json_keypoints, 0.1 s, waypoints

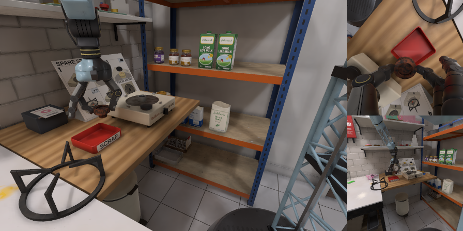R 709 -170 129, 0 0 -100, 90 44 0, 51, tips 0 -38 176, 30 95 176, 0 36 178, -30 97 176. Base. Camera 379 395 379, 9 -90 -43, -99 -10 1
{"arm": {"points": [709.2, -170.0, 248.8, 677.1, -185.7, 128.9, 740.6, -154.7, 128.7], "thumb": [0.0, -38.1, 175.5], "index": [30.3, 94.9, 176.0], "middle": [0.0, 35.8, 177.7], "ring": [-30.3, 97.0, 175.7]}, "base": [0.0, 0.0, 0.000]}

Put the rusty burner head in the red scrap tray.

{"arm": {"points": [722.3, -137.1, 229.7, 697.2, -149.1, 109.6, 747.6, -124.7, 109.7], "thumb": [0.0, -14.3, 168.6], "index": [30.3, 94.5, 176.2], "middle": [0.0, 0.0, 165.6], "ring": [-30.3, 96.6, 175.9]}, "base": [0.9, 0.0, 0.000]}
